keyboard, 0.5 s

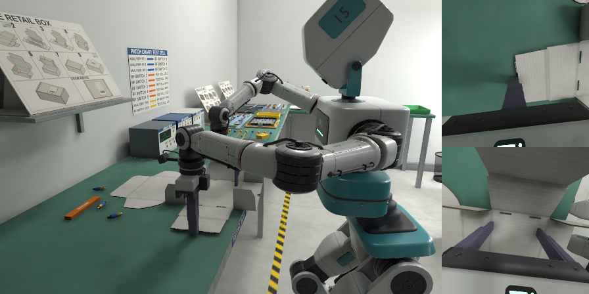R -10 446 1131, 0 100 0, 98 0 -21, 120. L -79 443 771, 0 100 0, 22 0 98, 0. Base. Camera 461, 0 26 96, 100 1 0

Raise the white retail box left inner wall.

L> d5 r47 w26 i7 l1
